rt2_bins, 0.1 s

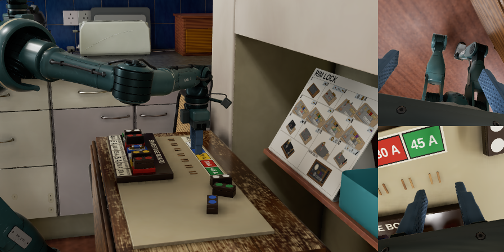R 405 -496 843, 0 0 -100, -64 -77 0, 39. L 311 167 1076, 0 0 -100, 0 -100 0, 110. Base. Camera -701 -1288 1294, 77 57 -27, 60 -80 1

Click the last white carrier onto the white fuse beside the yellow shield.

0 124 111 123 128 128 128 164 128 128 128 128 128 128 0 128 128 128
